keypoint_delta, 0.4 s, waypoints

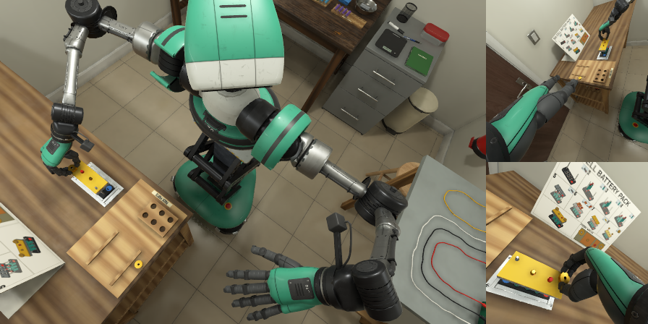R -456 841 311, 2 100 1, -69 2 -72, 16, tips 16 31 124, 24 63 125, 6 62 125, -10 43 56, -22 41 51. L 154 575 0, 4 98 19, 97 -8 23, 49, tips 69 -87 87, 34 -146 93, 6 -157 98, -23 -147 95, -49 -123 82. Base. Camera 1798, 13 91 39, 99 -14 0

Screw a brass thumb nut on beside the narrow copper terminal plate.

R500502499496501472504500528t502522492i498490497m499490496r500500500l501500500 L500500499504500502495501500t500499500m499500500r500499498l501499501
